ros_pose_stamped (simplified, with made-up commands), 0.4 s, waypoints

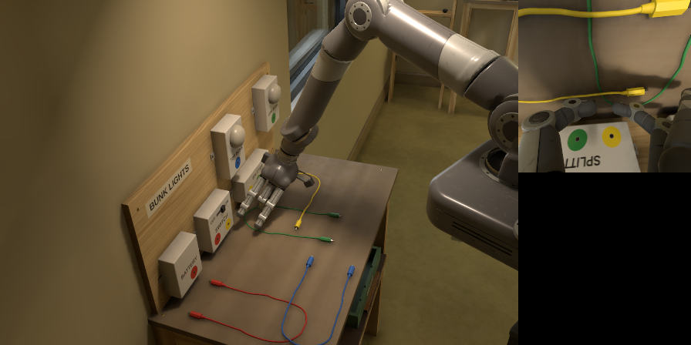R 711 113 23, 31 22 -92, -38 92 9, 23, tips 0 -24 158, 30 125 157, 0 22 160, -30 125 157. Camera -273 885 976, 66 -50 -56, -64 -76 -7
pose: {position: {x: 0.7113, y: 0.1131, z: 0.0232}, orientation: {x: -0.184, y: 0.963, z: 0.082, w: 0.178}}
gripper: {position: 0.0228}
thumb: {thumb_x: 0.0000, thumb_y: -0.0241, thumb_z: 0.1575}
index: {index_x: 0.0303, index_y: 0.1246, index_z: 0.1571}
middle: {middle_x: 0.0000, middle_y: 0.0220, middle_z: 0.1602}
ring: {ring_x: -0.0303, ring_y: 0.1246, ring_z: 0.1571}

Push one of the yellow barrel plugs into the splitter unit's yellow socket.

pose: {position: {x: 0.7158, y: 0.1141, z: 0.0103}, orientation: {x: -0.184, y: 0.963, z: 0.082, w: 0.178}}
gripper: {position: 0.0224}
thumb: {thumb_x: 0.0000, thumb_y: -0.0244, thumb_z: 0.1573}
index: {index_x: 0.0303, index_y: 0.1246, index_z: 0.1570}
middle: {middle_x: 0.0000, middle_y: 0.0223, middle_z: 0.1603}
ring: {ring_x: -0.0303, ring_y: 0.1246, ring_z: 0.1570}
